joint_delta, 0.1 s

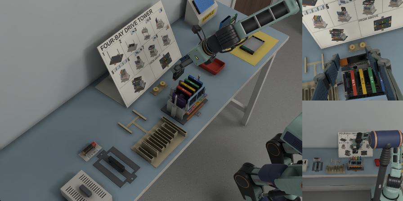R joints 9 29 65 103 113 -51 76, 535 324 223, 58 10 -81, 17 -98 0, 59. Torso joints 277. Base. Camera -116 1136 1212, 45 -46 -76, -68 -73 4

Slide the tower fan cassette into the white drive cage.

R476509472509476500549490 B500500500
